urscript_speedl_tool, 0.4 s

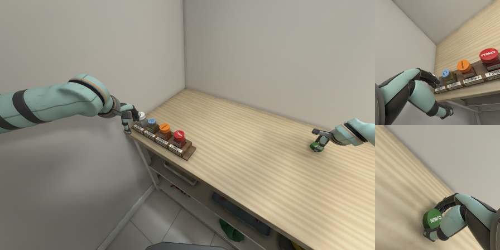R 604 478 363, 0 100 0, 69 0 72, 44, tips 13 11 104, 18 69 105, 3 68 105. L -207 315 342, 0 100 0, -6 0 -100, 55, tips 13 -6 105, 18 -74 106, 4 -73 105. Base. Camera 493, -1 68 73, 100 1 0

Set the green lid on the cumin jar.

speedl(in_tool([0.000, 0.000, 0.000, 0.00, 0.00, 0.00]), a=5) # right
rq_move(172) # right
set_thumb([0.000, 0.013, -0.002]) # right
set_index([0.000, -0.011, -0.002]) # right
set_middle([0.000, -0.005, -0.002]) # right
speedl(in_tool([0.000, 0.000, 0.000, 0.00, 0.00, 0.00]), a=5) # left
rq_move(82) # left
set_thumb([0.000, 0.000, 0.000]) # left
set_index([0.000, 0.000, 0.000]) # left
set_middle([0.000, 0.000, 0.000]) # left
set_base([0.000, 0.000, 0.000])
